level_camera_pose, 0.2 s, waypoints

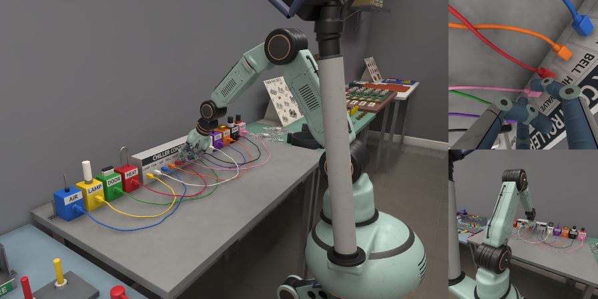R -137 491 1227, -40 88 26, -72 -48 50, 31, tips 0 28 102, 19 10 145, -18 9 146. Base. Camera 1354, 0 34 94, 100 -1 0
R466623557460588526428452550031t500500500i500500500m500500500 B500500500

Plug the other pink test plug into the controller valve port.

R466623557460588526428452550028t500500499i497499501
